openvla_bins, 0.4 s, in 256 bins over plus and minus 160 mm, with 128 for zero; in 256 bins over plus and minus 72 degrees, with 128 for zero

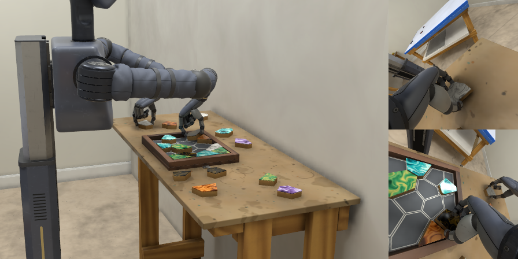R -2 12 2076, 25 93 25, -94 18 29, 31, tips 15 16 124, 15 78 125, 6 45 64, -10 42 57, -22 41 52. L -211 -29 2275, -2 96 28, 96 -6 26, 31, tips 15 -14 124, 15 -77 125, 6 -43 73, -10 -40 66, -21 -39 59. Base. Camera 623, 1 -96 -28

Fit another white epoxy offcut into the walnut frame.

128 128 128 128 128 128 41 128 125 129 128 130 128 128 128 128 128 128 128 128 128 128 129 124 125 128 126 127 41 129 126 128 128 130 128 128 128 125 128 128 125 129 128 126 128 128 128
